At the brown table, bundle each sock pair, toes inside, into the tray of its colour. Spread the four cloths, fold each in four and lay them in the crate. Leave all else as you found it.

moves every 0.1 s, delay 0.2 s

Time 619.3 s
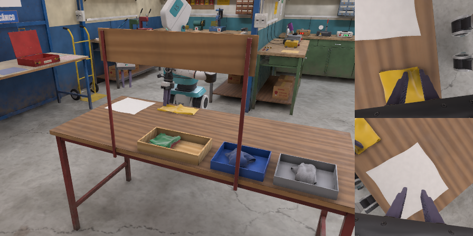C523 R407647748502597474406493468039e383615829 L479677736490599486543517589032e557618721

L501486501500494500500
L500492500500490502500
L500495500501487502500
L500496499501485502500
L499497499500485503500
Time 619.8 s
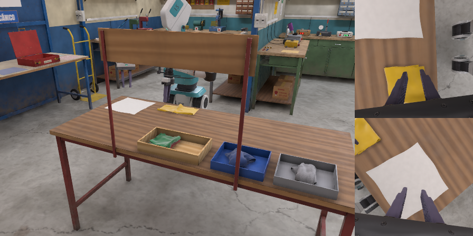C523 R407647748502596474406493468039e383615829 L479670736489598485536518592035e556615720

L499497500500486503500
L499497500501486502500
L499497499501485502500
L500497498501485503500
L500498498501485503503
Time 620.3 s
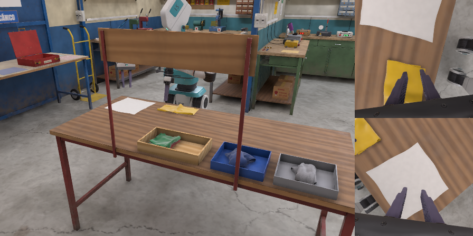C523 R408647748502596474406493468039e383615829 L479668736489598483508517598035e555617720

L499498498500485502500e498494498
L498498498500485502500e498488496
L498498497501486503500
L499498497501486503500
L499498497501485502500
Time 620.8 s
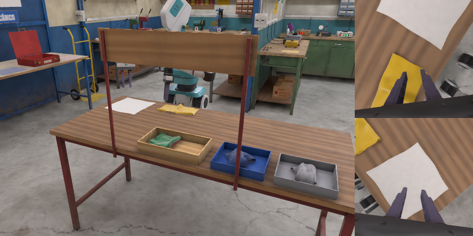C523 R407647748502597474406493468039e383615829 L479667735489598481478516596038e554615720

L498498498500485502500
L498499497500485503500e498494499
L498499496501486503503e500488497
L498499495501486503500e499491498
L497499496501485502500e496499500
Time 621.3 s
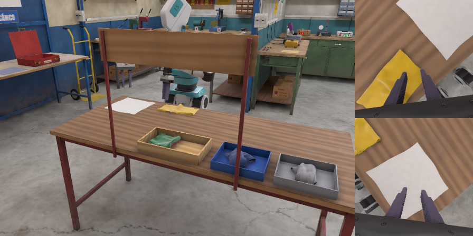C523 R407647748502596474406493468039e383615829 L478666734489597479451513586038e553615720

L497499495500485502500
L497499495500486503500
L497499494501486503500
L496500494501485503500e498496499
L496500494500485503500e496490498
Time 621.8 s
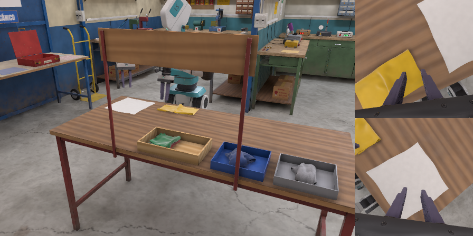C523 R407647748502596474406493468039e383615829 L476665731491597478428509569041e551613720

L496499493500486502500e496493499
L496499493501487502500e496497500
L497500494501489502500e496501501
L498500496500492502500
L498500497500494501500
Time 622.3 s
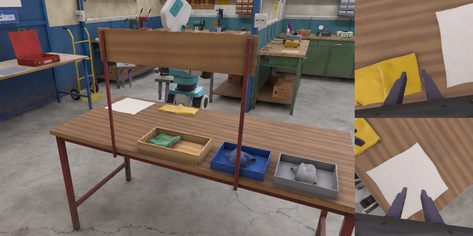C523 R407647748502596474406493468039e383615829 L474665727493597477411504546041e549611720

hold
hold
hold
L500503500
L501506500500501500503
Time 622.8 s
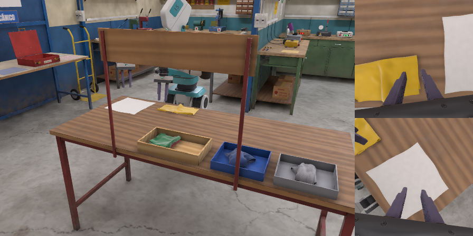C523 R407647748502596474406493468039e383615829 L473665726493597476408503538041e548612720

L501509500
L501512500501502499500
L502515500501503498500
L502517500501503498500
L501515500501503499500
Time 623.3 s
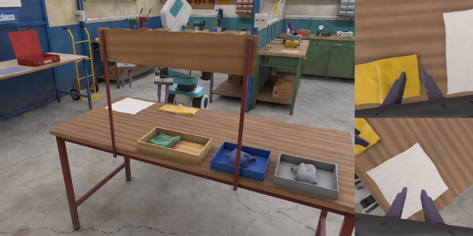C523 R408647748502596474406493468039e383615829 L473670726494597477409504540044e549613720

L501513500501503499500
L502510500
L501507500500501500500
hold
L500501500
